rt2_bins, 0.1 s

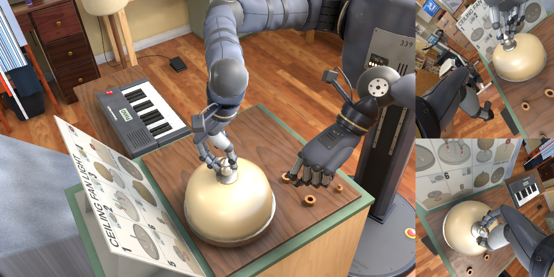R 618 -136 179, -9 40 -91, 20 -89 -41, 27, tips 15 24 125, 24 66 125, 6 66 125, -10 41 57, -22 42 51. L 540 40 184, 0 0 -100, -94 34 0, 32, tips 16 -14 108, 16 -79 109, 6 -44 74, -10 -40 66, -21 -39 60. Camera 1018 266 778, -49 -55 -67, -68 73 -9

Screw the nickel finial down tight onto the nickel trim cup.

0 128 129 128 129 126 171 168 128 128 128 128 128 128 128 128 128 128 128 128 128 128 128 128 128 128 128 128 128 169 128 128 128 128 128 128 128 128 128 128 128 128 128 128 128
